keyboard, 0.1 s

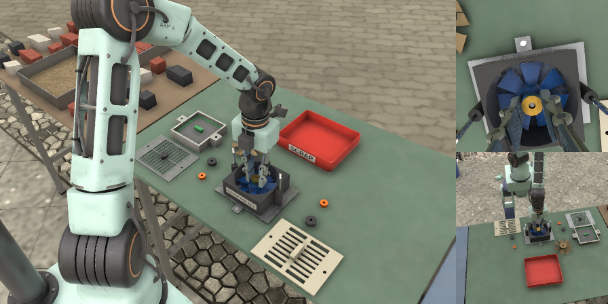R 30 752 716, 0 100 0, 81 0 -58, 25. Base. Camera 812, -4 68 73, 100 6 0

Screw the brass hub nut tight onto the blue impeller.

> z17
